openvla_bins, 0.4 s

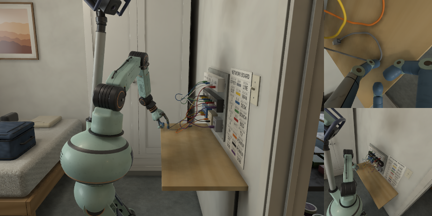R 35 136 1736, 59 78 20, -81 57 13, 12, tips 0 -4 148, 16 10 108, -17 10 108. Base. Camera 1344, 1 -97 -23

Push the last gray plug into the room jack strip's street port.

121 137 88 128 128 128 18 128 129 128 128 128 128 128 128 128 128 128 128
